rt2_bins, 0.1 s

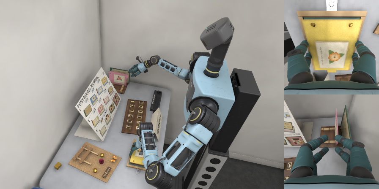R 511 -497 162, 76 5 -64, 1 -100 -7, 15, tips 19 -16 131, 19 16 131, -19 17 131, -19 -16 131. L 295 115 33, -1 1 -100, 100 -1 -1, 111, tips 19 64 131, 19 -63 131, -19 -63 131, -19 65 131. Base. Camera 254 830 1083, 9 -76 -64, -98 -19 9

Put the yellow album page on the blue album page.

0 128 128 128 128 128 128 220 128 128 128 128 128 128 128 128 128 128 128 128 128 128 127 128 128 128 35 128 128 128 128 128 128 128 128 128 128 128 128 128 128 128
